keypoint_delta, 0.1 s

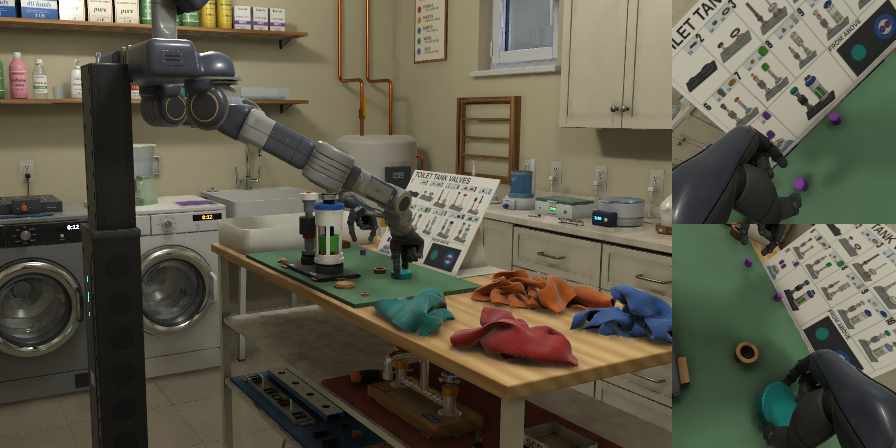R 174 421 1955, 0 100 0, 39 0 92, 32, tips 15 14 124, 16 77 125, 6 44 69, -10 40 61, -21 39 55. L 81 383 2280, 0 100 0, -96 0 -30, 21, tips 15 -21 124, 15 -72 125, 6 -43 74, -10 -40 66, -22 -39 60. Base. Camera 451, 0 15 99, 100 0 0

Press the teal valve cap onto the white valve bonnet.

R500500500506500514494500486t503533492i503468491m500500498r500500498l500500498 L500500500t500500500i500500500m500500500r500500500l500500500
